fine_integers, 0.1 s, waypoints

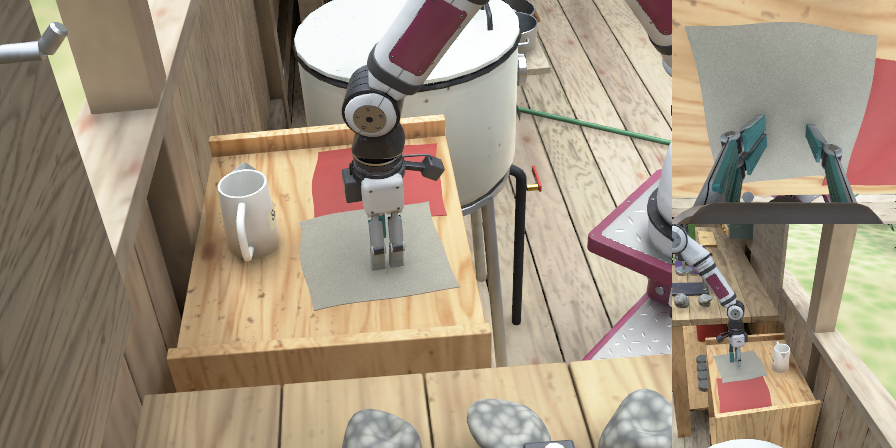R 616 -333 820, -6 -9 -99, -62 -78 11, 56. Camera 1289 338 1590, -52 -60 -61, -69 71 -10
61611,-33331,81998,28722,-9961,-468,5571

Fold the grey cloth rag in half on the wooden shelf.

62485,-32085,81785,28613,-9934,-522,5540
